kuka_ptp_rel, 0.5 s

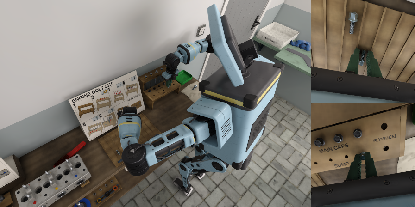R joints 111 15 -99 94 93 -81 85, 452 -15 125, -1 0 -100, -11 -99 0, 11. L joints 80 76 -83 115 76 -75 35, 381 396 23, 1 -1 -100, -10 -99 1, 18. Torso joints 473. Base. Camera -87 753 1002, 42 -50 -76, -71 -70 7

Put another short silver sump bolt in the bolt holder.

R: PTP_REL {A1 -0.52, A2 -0.29, A3 -1.71, A4 -0.28, A5 -0.58, A6 1.76, A7 0.02}
R: GRIP(23.6)
L: PTP_REL {A1 0.08, A2 0.07, A3 0.09, A4 0.08, A5 0.10, A6 -0.12, A7 -0.02}
L: GRIP(0.5)
